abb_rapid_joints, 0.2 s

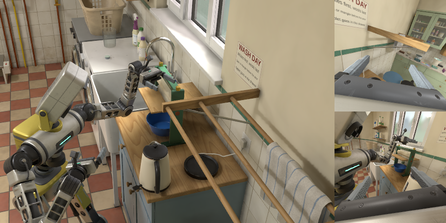R joints 43 26 -7 121 -57 81 -45, 308 -67 327, -27 96 -7, 90 27 35, 110. L joints 23 63 46 115 -92 78 2, 393 428 430, 95 -30 -7, -30 -95 3, 110. Torso joints 381. Camera 1100 -1025 1337, -36 76 -55, 89 45 3
T_ROB_R: MoveAbsJ [42.9,26.1,-6.6,120.9,-56.9,81.4,-45.1], vmax, fine, tool0;
T_ROB_R: g_MoveTo 110.0;
T_ROB_L: MoveAbsJ [23.1,63.2,46.4,115.0,-91.5,77.6,1.6], vmax, fine, tool0;
T_ROB_L: g_MoveTo 110.0;
Set_torso [381.2];

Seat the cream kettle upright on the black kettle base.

! wait
